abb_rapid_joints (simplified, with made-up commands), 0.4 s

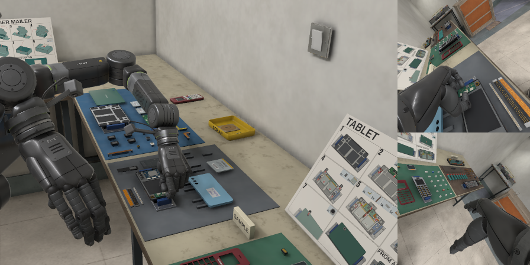R joints 112 65 -71 119 -105 110 -106, 431 -325 253, 0 0 -100, 88 -48 -1, 96, tips 15 -12 123, 21 106 124, 4 106 125, -13 107 122, -28 104 102. L joints 98 47 -104 102 101 -38 -10, 494 101 19, -4 -10 -99, -50 86 -6, 7, tips 18 -31 107, 19 -61 108, 7 -45 63, -10 -43 56, -22 -42 51. Torso joints 231. Base. Camera 675 -837 647, -10 90 -42, 99 11 2
T_ROB_R: MoveAbsJ [111.6,65.5,-70.5,119.4,-105.2,109.7,-106.3], v10, fine, tool0;
T_ROB_R: g_MoveTo 96.0;
T_ROB_R: Set_thumb [14.9,-12.0,123.1];
T_ROB_R: Set_index [21.1,105.6,124.2];
T_ROB_R: Set_middle [4.0,106.3,125.3];
T_ROB_R: Set_ring [-12.5,106.7,121.6];
T_ROB_R: Set_little [-28.1,104.4,102.2];
T_ROB_L: MoveAbsJ [98.1,46.9,-103.8,102.1,100.7,-38.1,-9.9], v10, fine, tool0;
T_ROB_L: g_MoveTo 6.7;
T_ROB_L: Set_thumb [18.1,-31.1,106.9];
T_ROB_L: Set_index [18.7,-60.7,108.1];
T_ROB_L: Set_middle [6.6,-45.0,62.9];
T_ROB_L: Set_ring [-9.9,-43.3,55.7];
T_ROB_L: Set_little [-21.9,-41.9,51.3];
Set_torso [231.1];
Set_base [0.0,0.0,0.0];

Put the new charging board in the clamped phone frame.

T_ROB_L: MoveAbsJ [98.0,47.0,-103.8,102.1,100.7,-38.0,-10.0], v10, fine, tool0;
T_ROB_L: g_MoveTo 16.2;
T_ROB_L: Set_thumb [17.2,-23.1,106.3];
T_ROB_L: Set_index [17.6,-68.4,108.1];
T_ROB_L: Set_middle [6.6,-44.0,66.9];
T_ROB_L: Set_ring [-9.9,-41.3,59.7];
T_ROB_L: Set_little [-20.9,-39.9,53.2];
Set_base [0.1,0.1,0.0];
